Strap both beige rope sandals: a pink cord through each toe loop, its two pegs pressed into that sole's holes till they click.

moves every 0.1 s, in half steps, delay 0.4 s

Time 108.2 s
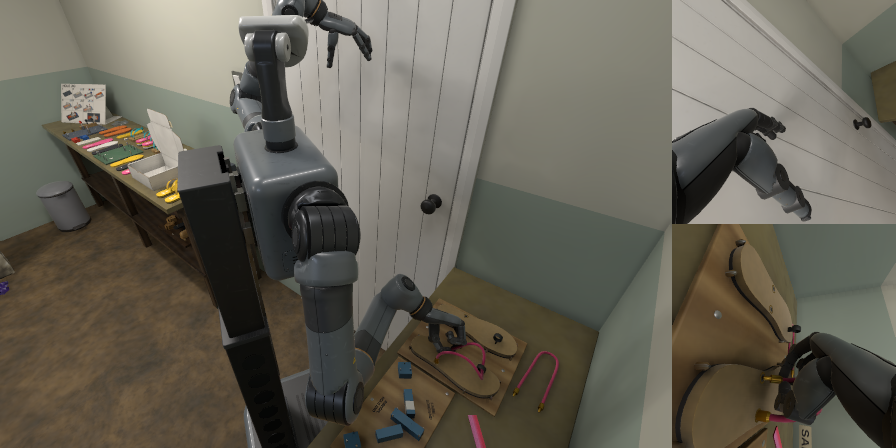C536 R573703383522574436597493524000t517536608i525554610m506544567r487541560e496653330 L510549529518594527402518503096t517513622i529394623m506393625r482393621e426578534

R500500500497500498500t501504498
R501498498492498494500t501505498i500495497m500500499r500501499
R501496498491498491500m500501498
R503498500491498491500t501503498i500496498m500500499
R503500500491498491500
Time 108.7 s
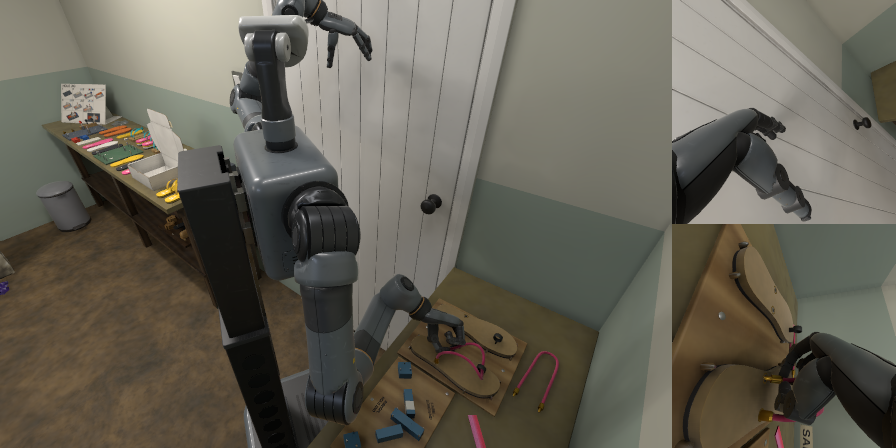C536 R573703383522573435597492524000t517536608i525554610m506544567r487541560e496653331 L510549529518594527402518503096t517513622i529394623m506393625r482393621e426578534

R500502500493500493500m500500501r500499501
R497504500m500500501
R497504500
Rt501505499
Rt501505498i500495497m500500499r500501499
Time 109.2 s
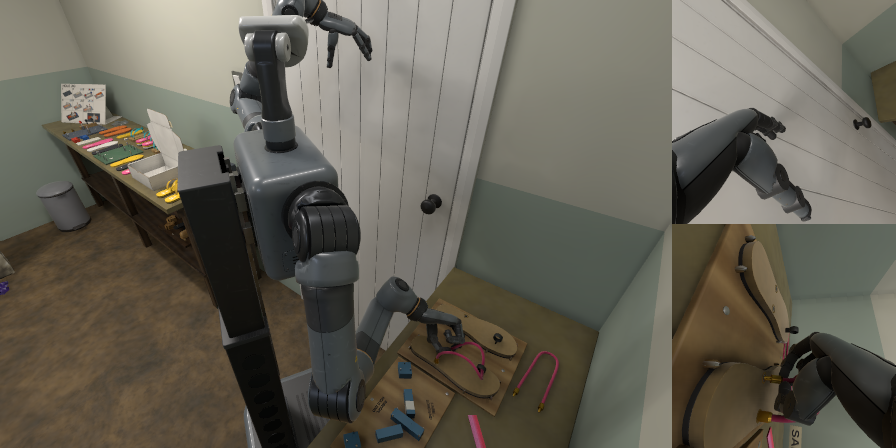C536 R574703383528566430596487527000t517535608i525554609m506544566r487542559e497654331 L510549529518594527402518503096t517513622i529394623m506393625r482393621e426578534

Rt501506498m500500498
R499504502i499494496r500501498
R499504502500498500500t501507497i499493496m500501498
R496502502501494496500r500500498
R490500503501490491500
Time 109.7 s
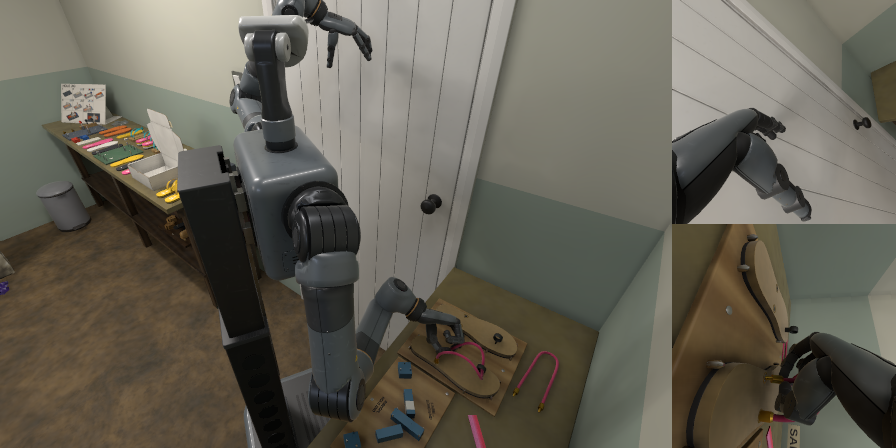C536 R573703383529565430596487526000t517536608i525554609m506544566r487542559e497654332 L510549529518594527402518503096t517513622i529394623m506393625r482393621e426578534

R489498505502488490500m500500499
R490500508504488491500
R491500506504488491500r500501500
R489500505506488492500
R489502505507488493500
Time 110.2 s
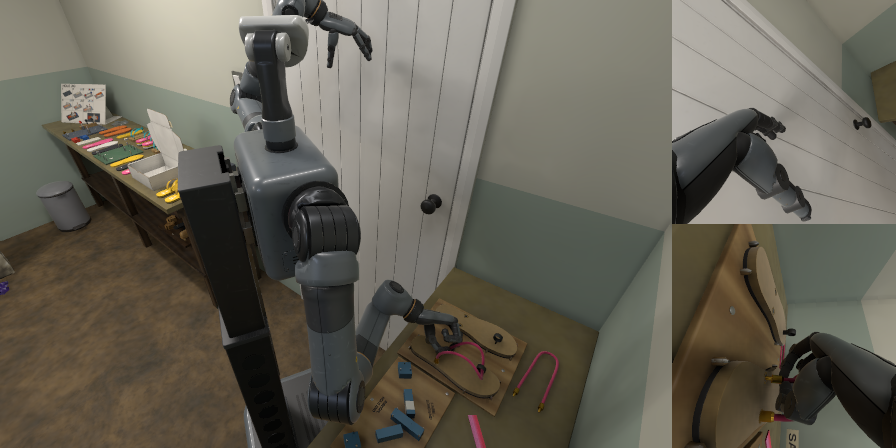C536 R573702384537564433593481532000t516536607i525554609m506545564r486542557e497652329 L510549529518594527402518503096t517513622i529394623m506393625r482393621e426578534

R491502506506488495500
R493502503503492495500
R496502502501496498500
hold
hold
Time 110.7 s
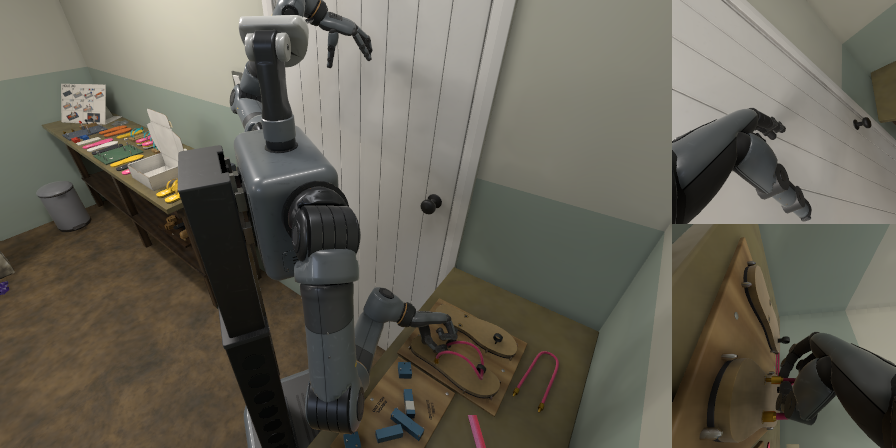C536 R571702385549564441587472541000t516536607i525554609m506545563r486543557e496649324 L510549529518594527402518503096t517513622i529394623m506393625r482393621e426578534

R497508500t502507497
R498512499i499492495
R498516499t502508497
R497520498
R497522498
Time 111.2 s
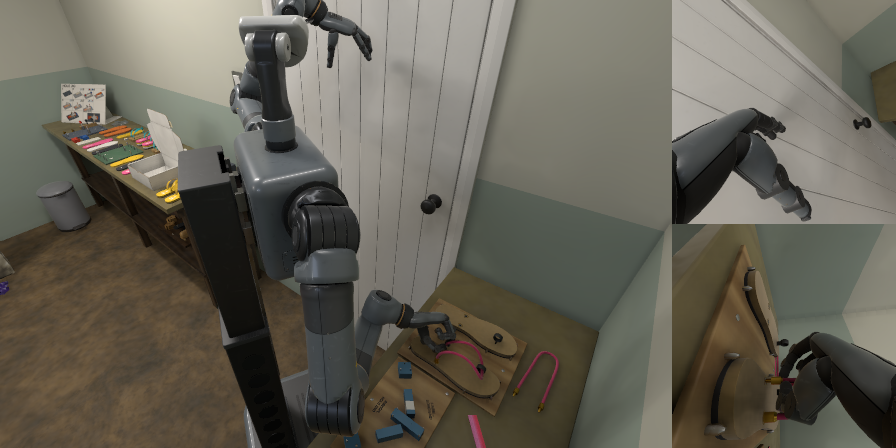C536 R571702386550564442586471542000t516537607i525554609m506545563r486543557e496649323 L510549529518594527402518503096t517513622i529394623m506393625r482393621e426578534

R497526498
R496528495t504506498
R497528493
R500524493
R499516494
